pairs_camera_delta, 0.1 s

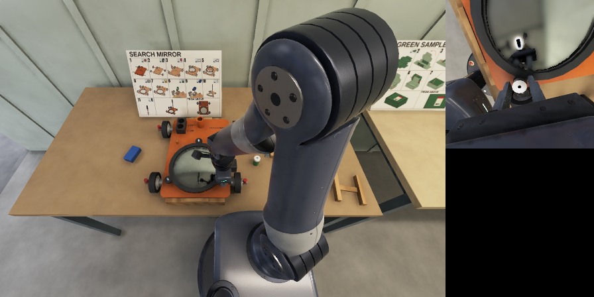R 0 109 685, 0 54 84, -7 -84 54, 36. Base. Head 0 57. Camera 716, 0 -54 -84

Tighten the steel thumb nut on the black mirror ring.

position x=+1 y=+0 z=+0 rotation rx=-0.5 ry=-15.2 rz=-23.5 | base forward=+0 left=+0 turn_left=+0.0
